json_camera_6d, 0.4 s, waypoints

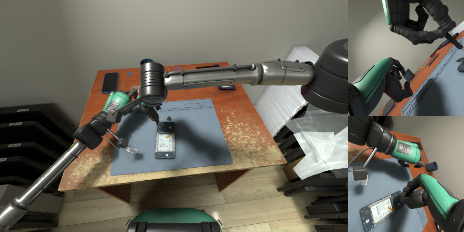R -67 6 500, 25 60 76, -59 -52 61, 0, tips 16 36 125, 21 47 122, 4 52 123, -9 33 67, -19 34 62. L -161 -62 594, 24 -21 95, -37 88 29, 11, tips 17 -29 106, 18 -65 108, 7 -44 74, -10 -40 66, -21 -39 60. Base. Head 0 44. Camera 1258, 0 -60 -80
{"right": {"position": [-0.067, 0.006, 0.500], "rotation": [-0.765, 0.602, -0.226, -0.593, -0.523, 0.613], "gripper": 0.000, "thumb": [0.016, 0.036, 0.125], "index": [0.021, 0.047, 0.122], "middle": [0.004, 0.052, 0.123], "ring": [-0.009, 0.033, 0.067], "little": [-0.019, 0.034, 0.062]}, "left": {"position": [-0.161, -0.062, 0.594], "rotation": [0.897, 0.420, -0.139, -0.370, 0.884, 0.286], "gripper": 0.011, "thumb": [0.017, -0.029, 0.106], "index": [0.018, -0.065, 0.108], "middle": [0.007, -0.044, 0.074], "ring": [-0.010, -0.040, 0.066], "little": [-0.021, -0.039, 0.060]}, "base": [0.000, 0.000, 0.000], "head": [0.002, 0.766]}

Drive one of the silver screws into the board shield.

{"right": {"position": [-0.066, 0.006, 0.500], "rotation": [-0.052, 0.893, -0.446, -0.981, 0.037, 0.188], "gripper": 0.000, "thumb": [0.015, 0.041, 0.123], "index": [0.021, 0.046, 0.121], "middle": [0.004, 0.050, 0.122], "ring": [-0.009, 0.032, 0.068], "little": [-0.019, 0.033, 0.063]}, "left": {"position": [-0.161, -0.062, 0.594], "rotation": [0.897, 0.420, -0.138, -0.370, 0.884, 0.286], "gripper": 0.011, "thumb": [0.017, -0.028, 0.106], "index": [0.018, -0.065, 0.108], "middle": [0.007, -0.044, 0.074], "ring": [-0.010, -0.040, 0.066], "little": [-0.021, -0.039, 0.060]}, "base": [0.000, 0.000, 0.000], "head": [0.004, 0.766]}
